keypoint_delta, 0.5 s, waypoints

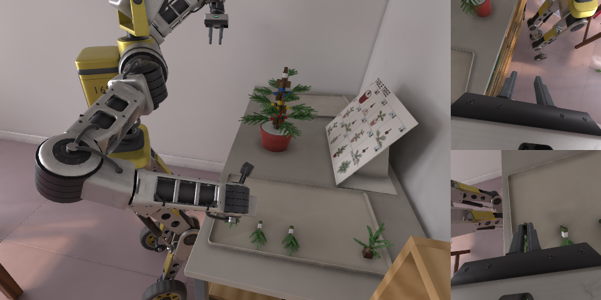R 28 527 504, 4 76 65, 99 8 -15, 8. L -46 267 1332, -6 87 -50, -99 -1 12, 36. Base. Camera 1376, 1 56 83, 100 -1 0

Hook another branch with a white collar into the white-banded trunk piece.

R531444552513518477492500500 L500500500501499500501499500 B500500500
